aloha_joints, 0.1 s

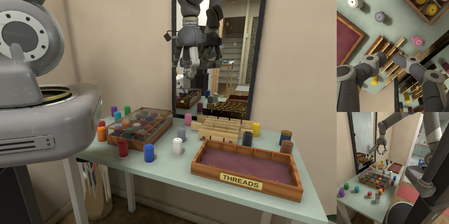R joints -25 24 17 99 -27 68 -64, 488 334 277, 0 0 -100, 0 100 0, 10, tips 0 -23 175, 30 124 158, 0 10 176, -30 124 158. Torso joints 787. Base. Camera 222 -392 375, 23 92 -32, 97 -24 -1
[-0.432, 0.423, 0.290, 1.728, -0.465, 1.186, -1.120, 0.07, 0.000, -0.023, 0.175, 0.030, 0.124, 0.158, 0.000, 0.010, 0.176, -0.030, 0.124, 0.158, 0.787, 0.000, 0.000, 0.000]

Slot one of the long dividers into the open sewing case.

[-0.421, 0.469, 0.268, 1.715, -0.443, 1.134, -1.054, 0.01, 0.000, -0.019, 0.175, 0.030, 0.123, 0.158, 0.000, 0.011, 0.176, -0.030, 0.123, 0.158, 0.786, 0.000, 0.000, 0.000]
